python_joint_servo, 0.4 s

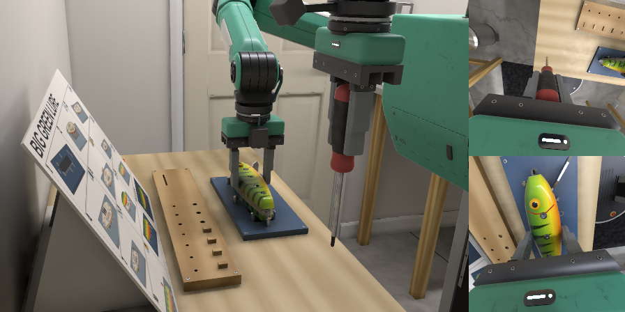R joints 109 25 -111 114 -79 71 -6, 486 -60 42, 0 1 -100, -100 0 0, 54. L joints 124 58 -101 115 114 -98 57, 486 277 230, -1 0 -100, 0 -100 0, 29. Torso joints 569. Base. Camera 747 725 387, -26 -90 -34, -96 27 3
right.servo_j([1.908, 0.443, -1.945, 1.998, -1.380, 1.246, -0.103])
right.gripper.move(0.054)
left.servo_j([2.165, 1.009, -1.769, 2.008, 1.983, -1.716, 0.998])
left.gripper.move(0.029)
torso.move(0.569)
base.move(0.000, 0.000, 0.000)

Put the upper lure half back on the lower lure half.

right.servo_j([1.902, 0.445, -1.946, 1.996, -1.384, 1.244, -0.111])
right.gripper.move(0.045)
left.gripper.move(0.019)
